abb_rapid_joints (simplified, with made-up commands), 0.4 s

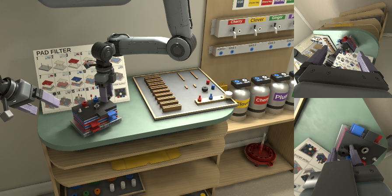R joints -5 17 -58 106 -70 -85 -115, 124 -18 114, 0 0 -100, -90 43 0, 42. L joints -51 63 -90 117 57 11 30, -139 175 244, 41 -54 -73, 35 84 -43, 94. Torso joints 738. Base. Camera -954 -77 735, 85 -9 -51, -12 -99 -1
T_ROB_R: MoveAbsJ [-5.2,16.9,-57.8,105.6,-70.2,-85.3,-115.0], v10, fine, tool0;
T_ROB_R: g_MoveTo 42.0;
T_ROB_L: MoveAbsJ [-50.7,63.0,-89.6,117.3,57.2,11.4,30.1], v10, fine, tool0;
T_ROB_L: g_MoveTo 94.0;
Set_torso [737.5];
Set_base [0.0,0.0,0.0];

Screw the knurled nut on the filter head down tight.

T_ROB_R: MoveAbsJ [-5.2,16.9,-57.8,105.6,-70.0,-85.3,-114.7], v10, fine, tool0;
T_ROB_R: g_MoveTo 0.0;
Set_base [-0.2,0.1,0.0];
